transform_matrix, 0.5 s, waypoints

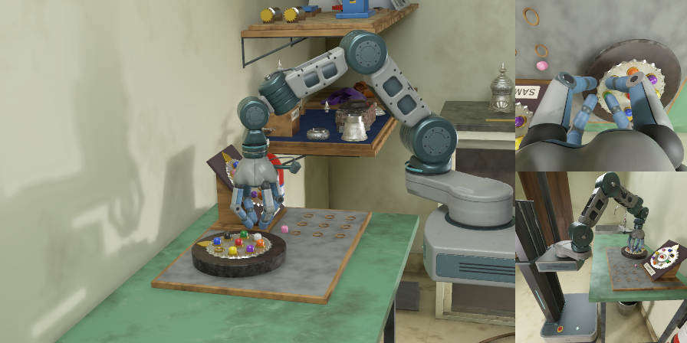R 568 80 94, 0 0 -100, 68 73 0, 28, tips 0 -23 158, 23 0 157, 0 23 157, -23 0 157. Base. Camera 12 1668 688, 32 -91 -27, -95 -32 -5
matrix: -0.729 0.684 0.000 0.568 0.684 0.729 0.004 0.080 0.003 0.003 -1.000 0.094; gripper: 0.028; thumb: 0.000 -0.023 0.158; index: 0.023 0.000 0.157; middle: 0.000 0.023 0.157; ring: -0.023 0.000 0.157
base: 0.000 0.000 0.000

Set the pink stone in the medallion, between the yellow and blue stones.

matrix: -0.684 0.730 0.002 0.545 0.730 0.684 0.001 -0.049 -0.001 0.002 -1.000 0.065; middle: 0.000 0.024 0.158; ring: -0.024 0.000 0.157
